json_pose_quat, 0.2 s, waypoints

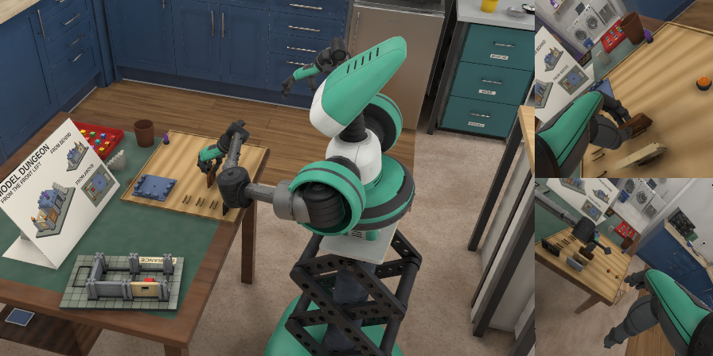R 336 -341 316, 1 0 -100, 98 20 1, 96, tips 15 -12 123, 21 106 124, 4 106 125, -13 107 122, -28 104 102. L 579 -119 57, 0 1 -100, -98 -19 0, 5, tips 15 -38 123, 24 -58 125, 6 -58 125, -10 -40 61, -21 -40 55. Base. Camera -204 1206 1255, 30 -72 -62, -91 -42 4
{"right": {"position": [0.336, -0.341, 0.316], "rotation": [0.003, 0.634, 0.773, 0.005], "gripper": 0.096, "thumb": [0.015, -0.012, 0.123], "index": [0.021, 0.106, 0.124], "middle": [0.004, 0.106, 0.125], "ring": [-0.013, 0.107, 0.122], "little": [-0.028, 0.104, 0.102]}, "left": {"position": [0.579, -0.119, 0.057], "rotation": [0.004, -0.771, 0.636, 0.002], "gripper": 0.005, "thumb": [0.015, -0.038, 0.123], "index": [0.024, -0.058, 0.125], "middle": [0.006, -0.058, 0.125], "ring": [-0.010, -0.040, 0.061], "little": [-0.021, -0.040, 0.055]}, "base": [0.000, 0.000, 0.000]}

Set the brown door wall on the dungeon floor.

{"right": {"position": [0.335, -0.341, 0.316]}, "left": {"position": [0.577, -0.114, 0.072], "rotation": [0.005, -0.769, 0.640, 0.006], "gripper": 0.000, "thumb": [0.016, -0.051, 0.119], "index": [0.022, -0.051, 0.123], "middle": [0.005, -0.051, 0.122], "ring": [-0.010, -0.041, 0.058], "little": [-0.021, -0.040, 0.053]}, "base": [0.000, 0.000, 0.001]}
